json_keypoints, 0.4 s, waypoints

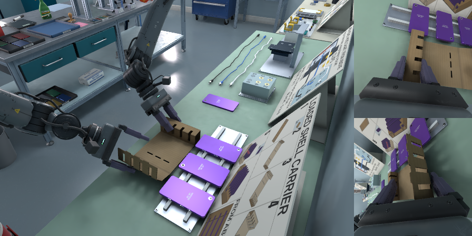R 351 -124 57, 71 46 -53, -1 -75 -66, 90. L 354 59 39, 70 -4 -71, -1 -100 4, 39. Base. Camera 732 -474 586, -44 65 -62, 84 54 -3
{"right": {"points": [265.9, -178.8, 120.7, 351.8, -82.6, 92.8, 350.9, -165.6, 20.6]}, "left": {"points": [269.7, 63.7, 123.9, 354.0, 29.7, 40.1, 354.5, 88.9, 37.5]}, "base": [0.0, 0.0, 0.000]}

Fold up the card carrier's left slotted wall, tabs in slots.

{"right": {"points": [266.8, -173.5, 130.7, 352.5, -75.3, 109.6, 351.7, -152.9, 31.7]}, "left": {"points": [269.3, 61.1, 122.9, 354.2, 31.5, 39.0, 354.5, 85.5, 37.7]}, "base": [-0.1, 0.0, 0.000]}
